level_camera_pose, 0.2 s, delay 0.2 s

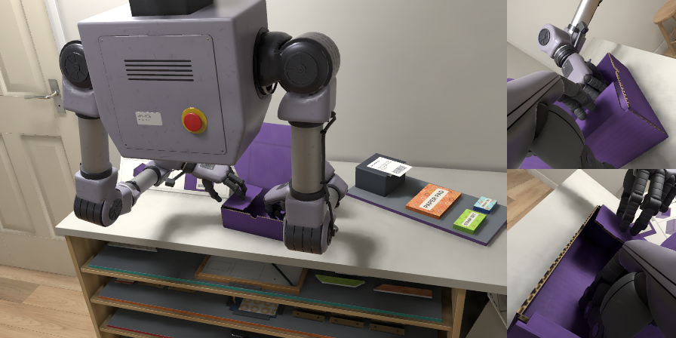R -3 813 1198, -8 100 4, -87 -9 48, 0, tips 21 44 81, 20 47 124, 5 44 74, -11 40 66, -27 37 59. L -135 752 1261, 40 91 14, -87 32 38, 69, tips 15 -5 125, 24 -90 125, 5 -87 125, -11 -40 66, -27 -37 60. Base. Camera 829, -4 47 88, 100 9 0
R499703550492600504413491548000t500500500i500500500m500500500r500500500l500500500 L466688565540591514413532538069t500500500i500500500m500500500r500500500l500500500 B500500500

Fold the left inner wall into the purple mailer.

R498706549492600504413491548000t501501501i502526505 L468690564539590518414529541055t500493500i500508500m500508500
